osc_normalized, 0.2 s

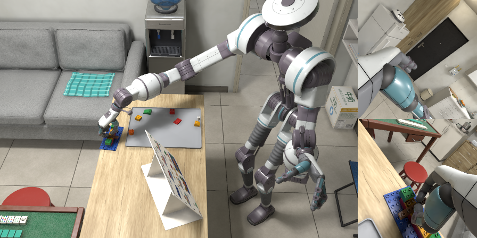R 839 -434 51, 0 1 -100, 100 -8 0, 0, tips 24 44 133, 27 72 135, 9 54 93. L 542 621 524, 96 21 -16, 22 -98 0, 119, tips 21 14 152, 30 -130 154, 6 -130 154. Base. Camera 1315 1076 1616, -39 -62 -68, -85 53 0

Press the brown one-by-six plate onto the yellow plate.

[-0.004, 0.002, -0.046, -0.001, 0.009, -0.022, 1.00, 0.000, 0.000, 0.000, 0.000, 0.000, 0.000, 0.000, 0.000, 0.000, 0.000, 0.000, 0.000, 0.000, 0.000, 0.000, -1.00, 0.000, 0.000, 0.000, 0.000, 0.000, 0.000, 0.000, 0.000, 0.000, 0.000, 0.000, 0.000]
